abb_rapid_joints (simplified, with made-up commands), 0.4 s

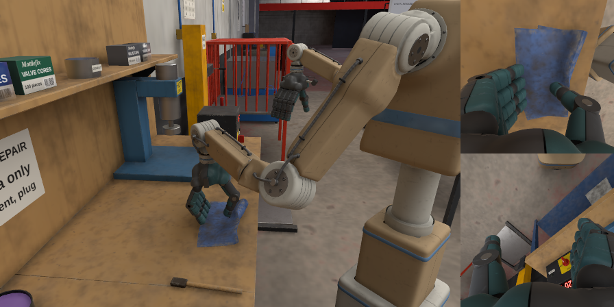R joints 55 15 60 17 -113 -81, 662 -241 228, 0 0 -100, 0 100 0, 156, tips 0 -96 181, 43 93 184, 14 93 184, -14 93 184, -43 93 184. L joints 12 29 91 33 -104 48, 444 390 43, -5 -6 -100, -73 -68 7, 51, tips 0 41 180, 43 -37 184, 14 -37 184, -14 -37 184, -43 -37 184. Torso joints 703. Camera -265 893 596, 72 -58 -38, -63 -78 -1
T_ROB_R: MoveAbsJ [54.7,15.1,59.6,17.2,-112.5,-81.4], v10, fine, tool0;
T_ROB_R: g_MoveTo 156.4;
T_ROB_R: Set_thumb [0.0,-95.8,180.6];
T_ROB_R: Set_index [42.7,92.9,183.7];
T_ROB_R: Set_middle [14.2,92.9,183.7];
T_ROB_R: Set_ring [-14.2,92.9,183.7];
T_ROB_R: Set_little [-42.7,92.9,183.7];
T_ROB_L: MoveAbsJ [11.5,29.3,91.2,33.3,-104.0,48.2], v10, fine, tool0;
T_ROB_L: g_MoveTo 51.3;
T_ROB_L: Set_thumb [0.0,40.6,180.2];
T_ROB_L: Set_index [42.7,-36.5,183.7];
T_ROB_L: Set_middle [14.2,-36.5,183.7];
T_ROB_L: Set_ring [-14.2,-36.5,183.7];
T_ROB_L: Set_little [-42.7,-36.5,183.7];
Set_torso [702.6];

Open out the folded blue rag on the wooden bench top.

T_ROB_R: MoveAbsJ [54.6,15.1,59.8,17.2,-112.6,-81.4], v10, fine, tool0;
T_ROB_L: MoveAbsJ [13.2,28.2,86.6,32.6,-102.9,45.7], v50, fine, tool0;
T_ROB_L: g_MoveTo 27.8;
T_ROB_L: Set_thumb [0.0,21.3,176.2];
T_ROB_L: Set_index [42.7,-26.3,182.3];
T_ROB_L: Set_middle [14.2,-26.3,182.3];
T_ROB_L: Set_ring [-14.2,-26.3,182.3];
T_ROB_L: Set_little [-42.7,-26.3,182.3];
